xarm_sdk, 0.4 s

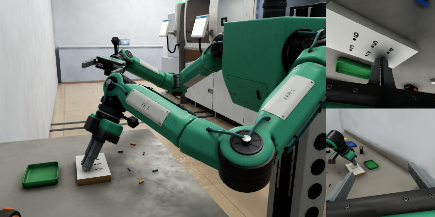R 599 -277 234, 59 80 -11, 80 -55 24, 110. L 677 119 38, 47 17 -86, -32 95 1, 4. Camera 706 833 350, -30 -92 -24, -95 31 0
right.set_servo_cartesian([598.7, -276.9, 233.8, 113.6, -74.7, 120.9])
right.set_gripper_position(850)
left.set_servo_cartesian([677.2, 118.5, 38.2, 179.3, 30.2, -161.7])
left.set_gripper_position(28)

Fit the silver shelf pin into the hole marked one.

right.set_servo_cartesian([598.7, -277.0, 233.8, 113.5, -74.6, 121.0])
left.set_servo_cartesian([676.3, 117.8, 35.2, 179.3, 30.2, -161.7])
left.set_gripper_position(3)
